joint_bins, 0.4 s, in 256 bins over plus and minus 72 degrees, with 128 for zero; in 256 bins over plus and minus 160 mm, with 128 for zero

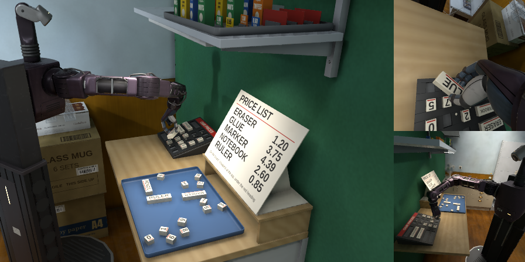R joints 96 72 -114 86 109 -71 -93, 428 -400 109, 10 -36 -93, -17 91 -38, 22, tips 13 22 104, 20 56 105, 5 56 105, -8 36 47, -18 35 43. Torso joints 699. Base. Camera -800 -1221 758, 80 45 -40, 49 -87 1

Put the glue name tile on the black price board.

124 95 127 109 128 127 90 21 128 128 128 128 128 128 128 128 128 128 128 128 128 128 128 125 128 128 128
